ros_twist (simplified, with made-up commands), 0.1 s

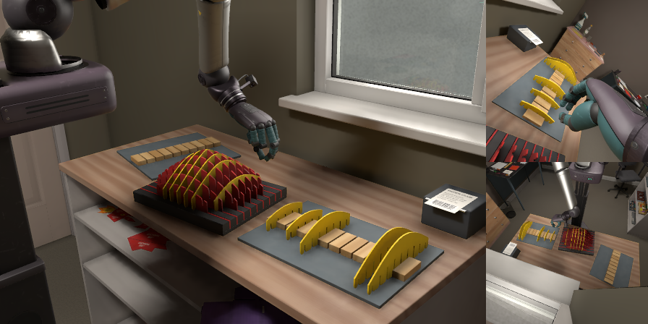R 518 -83 186, 2 -17 -98, 10 -98 17, 9, tips 15 35 124, 24 59 125, 6 59 125, -10 40 66, -22 39 59. Base. Camera -290 -931 632, 61 70 -37, 74 -67 -4

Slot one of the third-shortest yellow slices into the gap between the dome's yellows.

twist: {linear: {x: 0.021, y: -0.235, z: -0.016}, angular: {x: -0.05, y: 0.04, z: 0.02}}
gripper: {position: 0.009}
thumb: {thumb_x: 0.000, thumb_y: 0.000, thumb_z: 0.000}
index: {index_x: 0.000, index_y: 0.000, index_z: 0.000}
middle: {middle_x: 0.000, middle_y: 0.000, middle_z: 0.000}
ring: {ring_x: 0.000, ring_y: 0.000, ring_z: 0.000}
little: {little_x: 0.000, little_y: 0.000, little_z: 0.000}
cmd_vel: {linear: {x: 0.000, y: 0.000}, angular: {z: 0.00}}
